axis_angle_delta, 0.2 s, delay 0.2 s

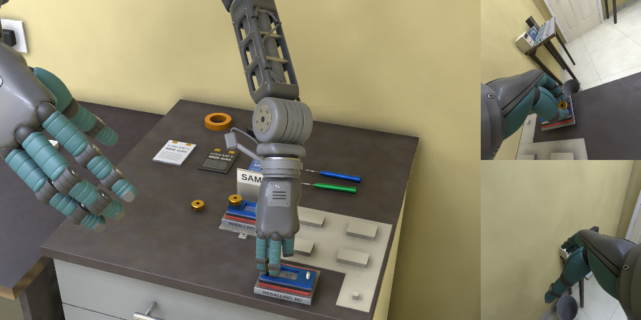R 570 -59 1243, 46 52 -72, 81 -58 10, 96, tips 15 -12 123, 21 106 124, 4 106 125, -13 107 122. L 474 297 846, -1 1 -100, -59 81 1, 16, tips 16 -31 125, 24 -62 125, 6 -62 125, -10 -43 56. Base. Camera 966 -362 1547, -54 65 -53, 77 64 -1

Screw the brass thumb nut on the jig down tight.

right position: 0.0 0.0 0.0
left position: 0.1 -0.1 0.0; rotation: -0.01 0.00 -1.00 34.1; gripper: 0.1; thumb: 0.0 -1.5 -0.5; index: -0.1 0.5 -0.2; middle: 0.0 0.7 -0.2; ring: 0.0 0.0 0.0
base: 0.0 0.0 0.0
